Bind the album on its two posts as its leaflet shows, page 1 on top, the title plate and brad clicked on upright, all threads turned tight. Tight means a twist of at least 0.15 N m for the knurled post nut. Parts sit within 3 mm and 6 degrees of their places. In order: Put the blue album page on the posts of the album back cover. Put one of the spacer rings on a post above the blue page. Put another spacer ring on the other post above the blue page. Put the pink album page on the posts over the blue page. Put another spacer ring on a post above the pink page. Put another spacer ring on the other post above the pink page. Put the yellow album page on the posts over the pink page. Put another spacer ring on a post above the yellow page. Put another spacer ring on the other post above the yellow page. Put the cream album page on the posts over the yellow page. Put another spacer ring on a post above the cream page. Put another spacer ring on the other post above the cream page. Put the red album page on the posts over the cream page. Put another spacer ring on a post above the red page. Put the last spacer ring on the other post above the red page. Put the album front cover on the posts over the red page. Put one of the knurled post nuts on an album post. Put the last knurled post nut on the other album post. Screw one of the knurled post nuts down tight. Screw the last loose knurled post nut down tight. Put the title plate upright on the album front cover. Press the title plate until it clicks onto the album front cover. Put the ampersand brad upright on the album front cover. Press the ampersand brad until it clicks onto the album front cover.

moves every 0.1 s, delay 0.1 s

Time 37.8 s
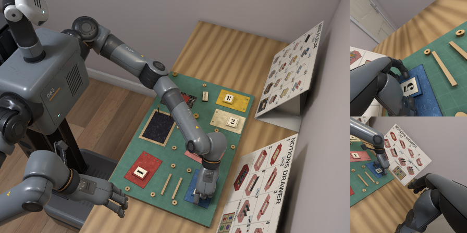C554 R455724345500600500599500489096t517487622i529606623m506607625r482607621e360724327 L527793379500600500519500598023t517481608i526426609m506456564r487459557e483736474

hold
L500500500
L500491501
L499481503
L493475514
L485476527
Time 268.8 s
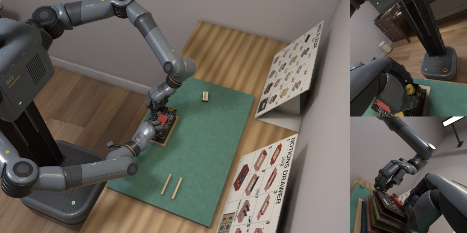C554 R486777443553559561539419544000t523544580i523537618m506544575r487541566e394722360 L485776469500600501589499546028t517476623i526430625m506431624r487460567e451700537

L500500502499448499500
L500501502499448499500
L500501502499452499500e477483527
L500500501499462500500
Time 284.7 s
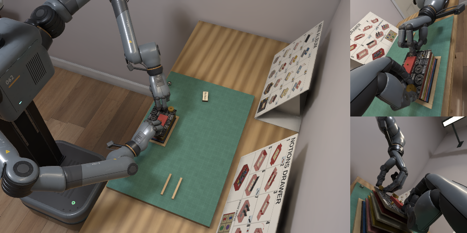C554 R486777443553559561539419544000t523544580i523536618m506544575r487541566e394722360 L485776470500600500460500592013t519467623i525435624m506439624r486457557e434686560

L501500501500517500500
L501500501500521500500
L501500500500522500500t501465482
Ri501509504 L501500500500523500500
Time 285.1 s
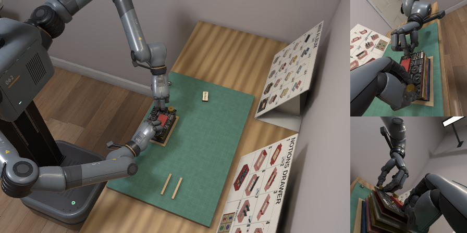C554 R486777443553559561539419544000t523544581i523537618m506544575r487541566e394722360 L485776470500600500484500599013t519467623i525435624m506440624r486457557e436686558

L500500501500523501500
L500500500500522501500
Ri501510505 L500500500501521501500
L500500501500514500500t500465482m500514493
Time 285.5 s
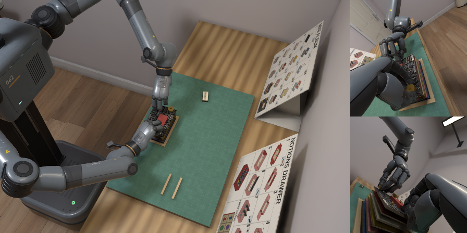C554 R486777443553559561539419544000t523544580i523536618m506544575r487541566e394722360 L485776470500600499516500599013t519467623i525435624m506439624r486457557e440690555

hold
hold
hold
Lt499481493i499511497m500507497
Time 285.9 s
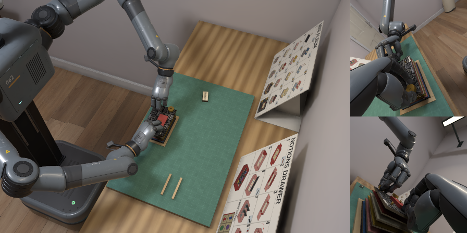C554 R486777443553559561539419544000t523544580i523536618m506544575r487541566e394722360 L485776470500600499524501597013t519467623i525435624m506439624r486457557e441692554

Lt501500500i500501500m500501500
Lt500501500i500499500m500499500
Ri501509505 Lt500501500i500499500m500499500
Lt499501500i500498500m500498500
Li500497500m500497500
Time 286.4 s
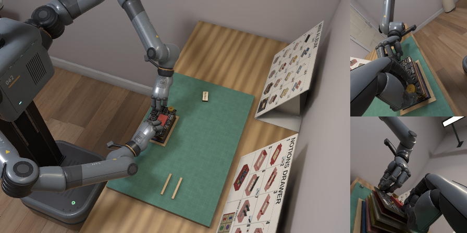C554 R486777443553559561539419544000t523544580i523537618m506544575r487541566e394722360 L485776469500600499524501597018t519470623i525434625m506438624r486457557e441692554

Lt498506500i501495500m500493500r500502504
L500501501t498507500i500497500m500492500r500503506
Lt498505500i500499500r500502507
Lt499501500i500502500m500499500r500501505
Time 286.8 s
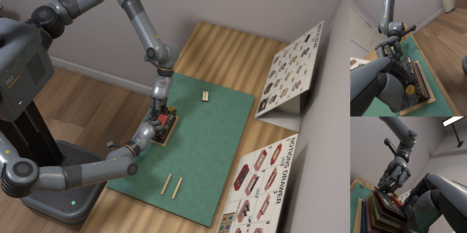C554 R486777443553559561539419544000t523544580i523537618m506544575r487541566e394722360 L485776469500600499525501597028t518475623i526429625m506431624r487459560e441692554

Ri501509505 L501501502500494500500r500500504
L501501502500485500500i500501500e494491505
L501501502500484500500
Ri501510504 L501500501500491500500
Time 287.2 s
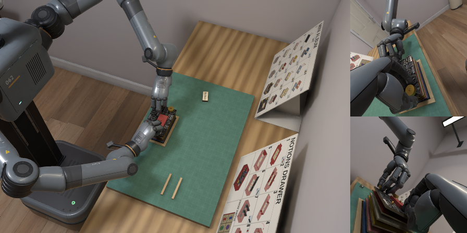C554 R486777443553559561539419544000t523544581i523537619m506544575r487541566e394722360 L485776469500600500514500599029t517476623i526431625m506430624r487459566e440690555

Ri501510505
Ri501511505
hold
hold
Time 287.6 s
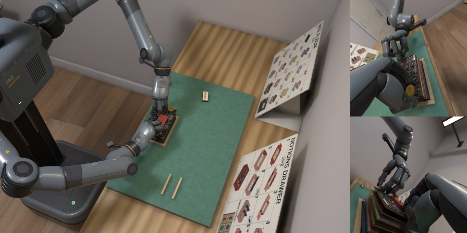C554 R486777443553559561539419545000t523544581i523537618m506544575r487541566e394722360 L485776469500600500506500600029t517476623i526431625m506430624r487459566e439689555

hold
L501501502
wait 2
L501501502t500498500i500503500m500502500
Lt500493500i499509500m500508500
Lt500489500i499511500m500511500
Lt500497500i500501499m500502500
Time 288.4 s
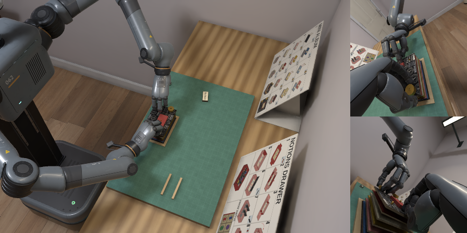C554 R486777443553559561539419544000t523544580i523537618m506544575r487541566e394722360 L484776470500600500506500600024t517474623i525434625m506433624r487459566e439689556

Ri501511505 Lt501492497i500505497m500501498r500500499
Lt503477491i499512495m500508495r500500497
Lt503474489i499515495m500512494
Lt503478491i499514495m500510495r500500497
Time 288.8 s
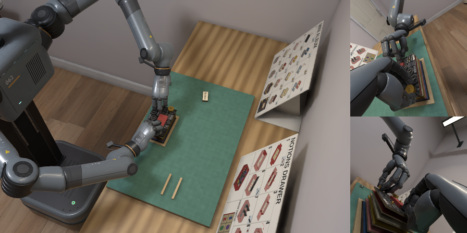C554 R486777443553559561539419544000t523544580i523537618m506544575r487541566e394722360 L484776470500600500506500600016t517468622i525436624m506436624r487459565e439689556

Ri501510505 L501500501500503500500t503476491i499516495m500512495r500500497
L501500501500508501500
L501500501500512501500r500500497
L501500501499513500500t503472488i499518494m500514495
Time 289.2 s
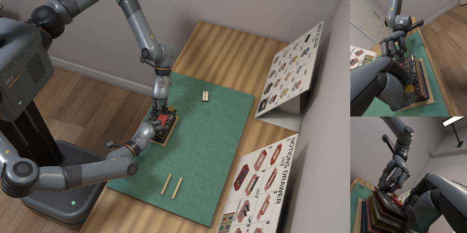C554 R486777443553559561539419544000t523544580i523537618m506544575r487541566e394722360 L484776470500600500512500599014t517467622i525436624m506437623r487459561e440690555

Ri501509505 L501500502499513500500t503469485i498520492m500515493r500499497
L500501502500514500500t503465482i498522491m500516492
L500501502501512500500r500499498
L500500502500508501500t501466483r500499499
